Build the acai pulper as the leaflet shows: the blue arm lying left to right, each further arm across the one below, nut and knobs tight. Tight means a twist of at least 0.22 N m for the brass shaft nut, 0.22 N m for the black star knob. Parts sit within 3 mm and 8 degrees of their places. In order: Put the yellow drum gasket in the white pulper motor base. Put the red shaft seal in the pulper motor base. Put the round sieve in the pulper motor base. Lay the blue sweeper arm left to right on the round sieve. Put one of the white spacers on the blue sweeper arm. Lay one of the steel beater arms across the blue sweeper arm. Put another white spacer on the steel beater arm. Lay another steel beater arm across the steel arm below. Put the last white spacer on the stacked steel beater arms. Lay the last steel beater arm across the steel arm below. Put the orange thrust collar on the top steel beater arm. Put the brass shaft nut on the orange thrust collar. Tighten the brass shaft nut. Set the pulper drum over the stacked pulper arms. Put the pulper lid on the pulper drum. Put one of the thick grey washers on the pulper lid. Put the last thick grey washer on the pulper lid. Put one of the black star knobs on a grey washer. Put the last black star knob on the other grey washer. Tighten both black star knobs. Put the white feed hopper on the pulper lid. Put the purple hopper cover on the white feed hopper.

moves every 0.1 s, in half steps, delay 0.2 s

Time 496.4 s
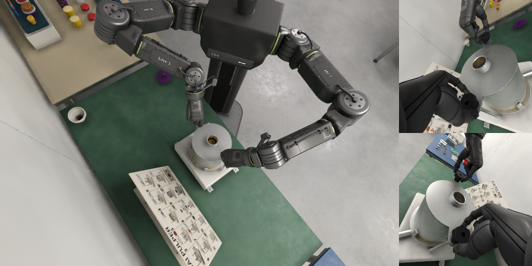C568 R511704346500600500513500401020t512517605i517559605m506538552r491536547l482535542e441633393 L541704307500600500599500484018t514482604i517440605m506462553r492464547l482465543e627650337

Rt501498500i501501500 Lt501502500i497498500
Rt501499500i501502500 Lt500502500i498498500
Rt502498500i501502500 Lt500503500i499499500
Rt502492499i500508500m500499503r500499502l500499502 Lt499508500i500494500m500501503r500500501l500501502
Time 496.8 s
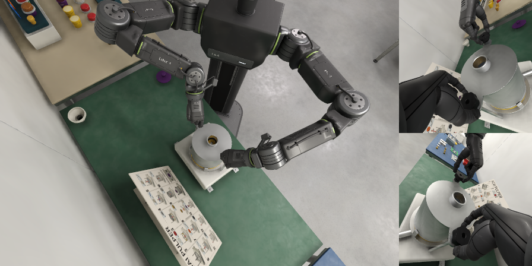C568 R511704346500600501513501401024t511513605i517561606m506538552r491536547l482535542e441633393 L541703306500600500599500483022t517484604i513436605m506462553r492464547l482465543e627650337

Rt503488499i498514500m500498506l500499503 Lt497506500i500493499m500501506r500501503
Rt501485499i496518500m500498506r500498505l501498505 Lt496504500i500495500m500502506r500502506l501502505
Rt500486500i496518499m500499506r500500504l500499503 Li500500499m500500505l500501502
Rt500488499i498514498m500500504r500500502l500500503 Lt498500500i500502500m500500504l501502503
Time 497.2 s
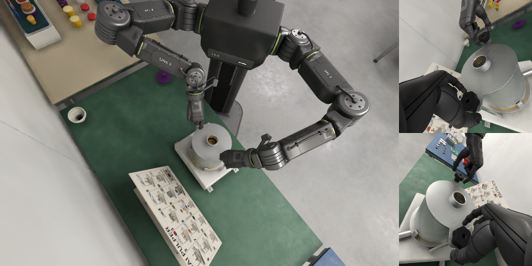C568 R511704346500600501513501401041t513502604i516575606m506536558r491535550l482534545e441633393 L541704306500600500599500483031t515490604i512429605m506464558r492466550l482466545e627650337

Rt500492499i499508498m500501503r500500502l500500502 Lr500500502l501501502
Ri499503499 Lr500500502l501500503
Ll500500501
Rr500500502l501500501 Lr500500502l500500501
